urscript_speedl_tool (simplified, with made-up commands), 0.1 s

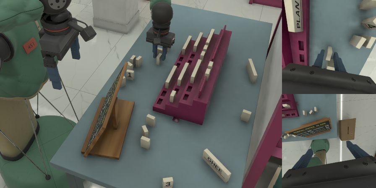R -187 516 610, 0 100 0, -24 0 -97, 110. L 84 838 1079, 0 100 0, -90 0 44, 30. Base. Camera 877, 0 70 71, 100 0 0

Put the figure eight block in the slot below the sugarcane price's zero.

right: speedl(in_tool([-0.001, 0.003, 0.001, 0.00, 0.00, 0.00]), a=5)
right: rq_move(0)
left: speedl(in_tool([-0.006, -0.005, 0.011, -0.01, -0.03, 0.02]), a=5)
left: rq_move(255)
set_base([0.000, 0.000, 0.00])
